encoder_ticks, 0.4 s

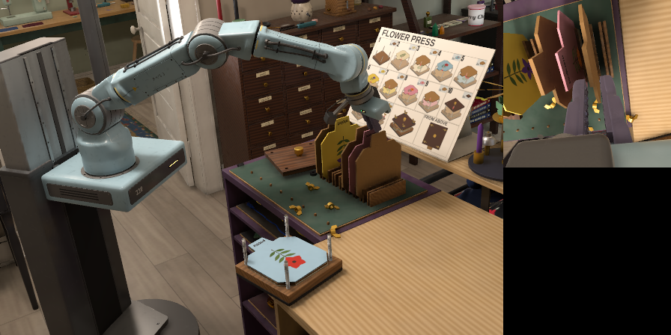R joints -3 59 19 51 -18 64 -61, 777 178 215, 23 31 -92, 81 -58 0, 13. Torso joints 569. Base. Camera 1143 -1207 788, -42 80 -42, 90 42 -10
2015,2720,2259,2628,1842,2776,1354,13,569,0,0,2048

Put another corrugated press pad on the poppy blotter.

2012,2730,2259,2623,1843,2769,1354,13,569,0,0,2048
